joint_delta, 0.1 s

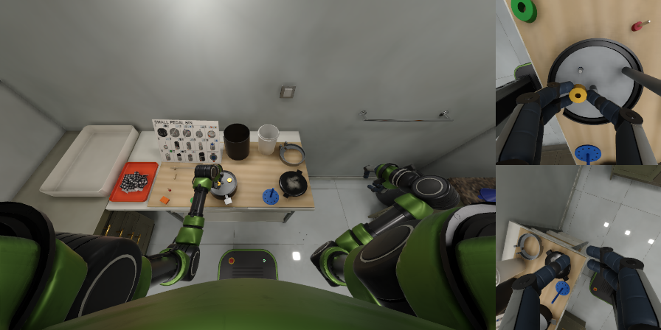R joints 55 4 130 50 -100 118, 404 -498 1216, 31 -15 -94, -87 -45 -22, 24, tips 0 -21 145, 12 20 146, -12 20 146. L joints -5 0 94 10 -58 163, 517 170 954, -5 2 -100, 94 -33 -6, 16, tips 0 19 145, 12 -15 145, -12 -14 146. Torso joints 830. Base. Head 0 58. Camera 102 -1 1822, 53 0 -85, 0 -100 0

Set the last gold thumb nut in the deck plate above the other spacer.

R500500500500500500501t500500500i500500500m500500500 L504501496503502495485t500486495i500510497m500510497 B500500500
